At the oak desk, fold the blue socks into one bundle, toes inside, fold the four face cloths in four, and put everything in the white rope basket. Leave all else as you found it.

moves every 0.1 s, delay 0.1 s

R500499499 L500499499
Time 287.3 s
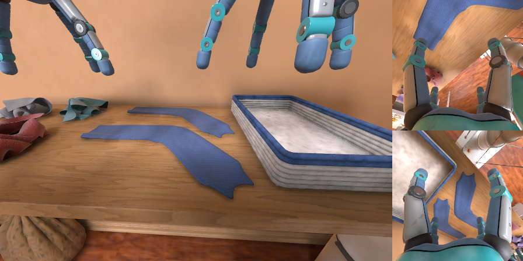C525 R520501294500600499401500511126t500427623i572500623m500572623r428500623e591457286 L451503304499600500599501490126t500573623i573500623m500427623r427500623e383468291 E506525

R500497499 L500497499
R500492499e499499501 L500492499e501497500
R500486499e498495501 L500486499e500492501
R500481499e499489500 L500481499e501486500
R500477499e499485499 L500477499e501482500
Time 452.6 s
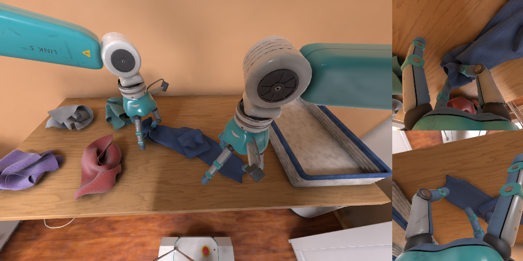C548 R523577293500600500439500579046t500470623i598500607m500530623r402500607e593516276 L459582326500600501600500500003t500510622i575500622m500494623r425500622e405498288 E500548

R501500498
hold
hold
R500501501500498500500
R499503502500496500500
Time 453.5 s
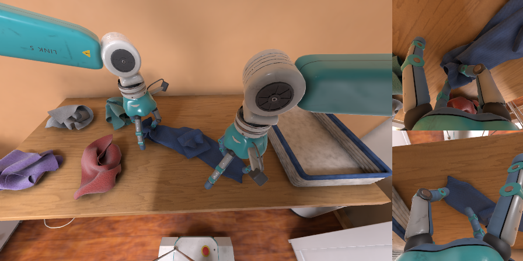C548 R523581293500600500432500573046t500470623i598500607m500530623r402500607e593516276 L459582326500600501600500500003t500510622i575500622m500494623r425500622e405498288 E500548

R500511501500494500500
R500511500
R500509499
R500505499
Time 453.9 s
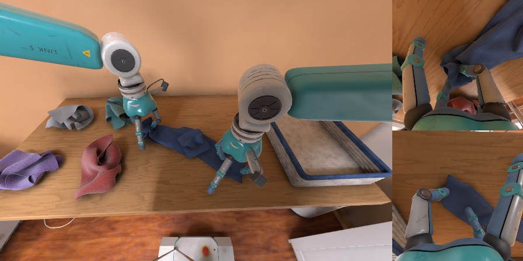C548 R523586294500600500425500567046t500470623i598500607m500530623r402500607e591517276 L459582326500600501600500500003t500510622i575500622m500494623r425500622e405498288 E500548

R500502499
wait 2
Rt500516501m500491502
Rt500518500m500489501
Rt500519499m500489500
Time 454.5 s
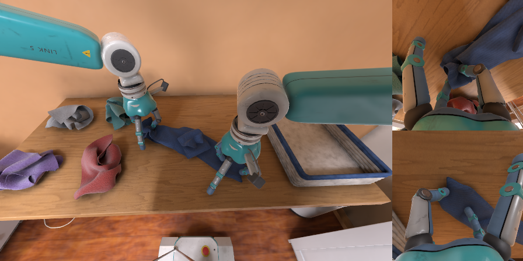C548 R523587295500600500425500567043t500472623i598500607m500528623r402500607e591518276 L459582326500600501600500500003t500510622i575500622m500494623r425500622e405498288 E500548

R502503499500500500500t500521493m500486497
R502503498t500516494m500486496
Rm500486496
Rm500487496
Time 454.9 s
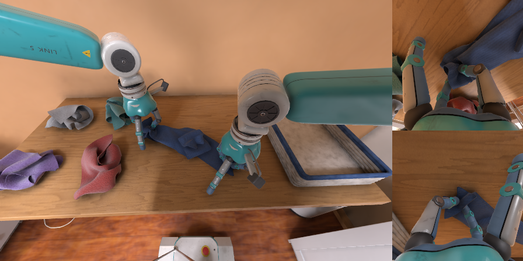C548 R523588295499600500425499566002t500498619i598500607m500514621r402500607e591518275 L459582326500600501600500500003t500510622i575500622m500494623r425500622e406498288 E500548

Rm500487495
Rm500486495
Rm500486494
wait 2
R502499498
R501495499
R499491500
